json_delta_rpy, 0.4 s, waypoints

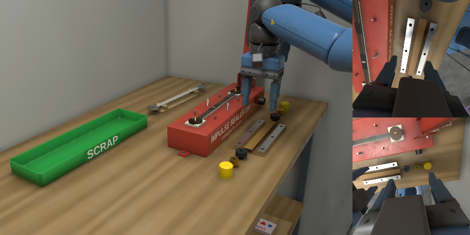R 422 -103 173, 9 0 -100, 2 -100 0, 75. L 415 43 95, 0 0 -100, -100 -2 0, 62. Camera 122 881 428, 50 -77 -40, -84 -54 -1

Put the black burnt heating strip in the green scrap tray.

{"right": {"position": {"x": 0.4, "y": 0.0, "z": -0.3}}, "left": {"position": {"x": 53.7, "y": -11.3, "z": 26.7}, "grip": 0.23}}
